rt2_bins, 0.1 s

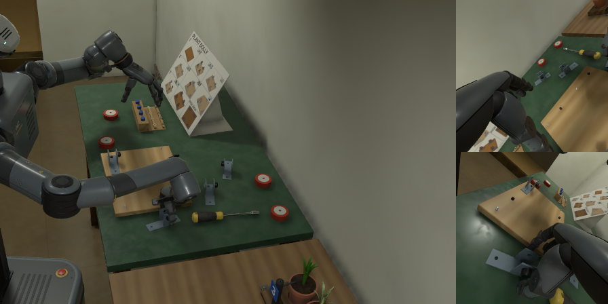R 589 -128 844, -1 2 -100, -31 95 2, 38, tips 17 9 123, 27 83 125, 6 44 75, -13 40 67. L 469 187 1070, 0 0 -100, -100 0 0, 96, tips 17 13 122, 29 -106 123, 6 -107 125, -18 -107 121. Base. Camera 644 -1416 2022, 7 81 -58, 100 -2 9

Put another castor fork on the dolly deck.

0 128 128 128 128 128 128 157 128 129 128 128 127 128 128 128 128 128 128 128 128 128 128 128 128 128 0 128 128 128 128 128 128 128 128 128 128 128 128 128 128 128
